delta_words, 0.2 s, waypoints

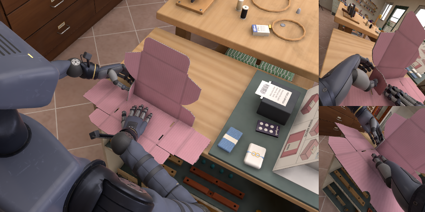R -72 1033 685, 5 97 23, 20 -23 95, 29, tips 56 104 74, 27 143 97, 3 153 102, -18 145 97, -40 121 88. L -81 953 852, 74 39 -54, -59 0 -81, 31, tips 14 -25 124, 21 -71 125, 4 -72 125, -12 -74 122, -28 -75 109. Base. Camera 1800, 2 78 62, 100 -3 0

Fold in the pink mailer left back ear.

R down 4 near 1 tipnear 1 close 3t500500501i500500500m501493508r500500501l499502497 L right 11 up 1 near 11 tipright 1 open 1t501503501i499502500m500503501r500505500l500504500 B500500500
